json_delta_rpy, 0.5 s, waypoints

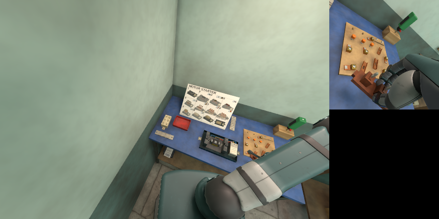R 306 -415 122, -5 -6 -100, 58 -82 2, 14, tips 15 32 124, 24 61 125, 6 61 125. Base. Camera 16 180 956, 62 6 -78, 9 -100 0

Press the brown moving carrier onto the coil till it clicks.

{"arm": {"position": {"x": 87.4, "y": 95.4, "z": 2.6}, "rotation": {"roll": -0.1, "pitch": 0.3, "yaw": 15.9}, "grip": 0.00, "thumb": {"thumb_x": 0.6, "thumb_y": 9.7, "thumb_z": -2.5}, "index": {"index_x": -0.8, "index_y": -4.6, "index_z": -1.3}, "middle": {"middle_x": -0.3, "middle_y": -5.5, "middle_z": -2.1}}}
